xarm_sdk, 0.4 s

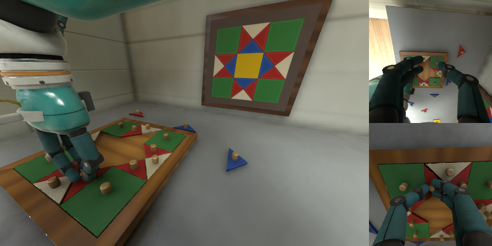R 253 273 42, 0 0 -100, -5 100 0, 3, tips 0 -11 145, 12 9 147, -12 10 146. L 375 529 303, 0 1 -100, 100 2 0, 29, tips 0 24 146, 12 -22 147, -12 -22 147. Base. Camera 184 41 210, 82 40 -41, 44 -90 0
right.set_servo_cartesian([253.2, 272.9, 42.0, -179.7, 0.0, -177.1])
right.set_gripper_position(22)
right.move_thumb(0.0, -11.1, 145.4)
right.move_index(11.5, 9.0, 146.6)
right.move_middle(-11.5, 9.6, 146.4)
left.set_servo_cartesian([374.9, 528.7, 302.7, 179.9, -0.4, 91.0])
left.set_gripper_position(195)
left.move_thumb(0.0, 23.7, 145.9)
left.move_index(11.5, -22.2, 146.7)
left.move_middle(-11.5, -22.5, 146.8)
base.move(0.0, 0.0, 0.0)

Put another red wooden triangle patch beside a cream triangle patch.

right.set_servo_cartesian([251.6, 272.2, 43.2, -179.6, 0.0, -177.0])
right.set_gripper_position(73)
right.move_thumb(0.0, -15.7, 145.7)
right.move_index(11.5, 13.4, 146.8)
right.move_middle(-11.5, 14.1, 146.7)
left.set_servo_cartesian([374.8, 528.5, 302.6, 179.9, -0.4, 91.0])
left.move_thumb(0.0, 23.8, 145.9)
left.move_index(11.5, -22.1, 146.6)
left.move_middle(-11.5, -22.6, 147.0)
base.move(-0.2, -0.2, 0.0)
